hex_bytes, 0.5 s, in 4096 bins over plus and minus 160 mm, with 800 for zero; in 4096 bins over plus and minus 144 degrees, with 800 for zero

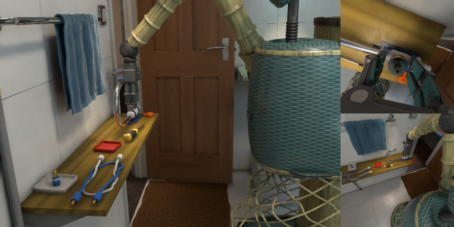R -192 359 1528, -1 100 0, 9 0 100, 57. Base. Camera 457, -1 27 96, 100 4 0

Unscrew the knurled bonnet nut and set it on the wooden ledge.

808807878800800800D88800800800
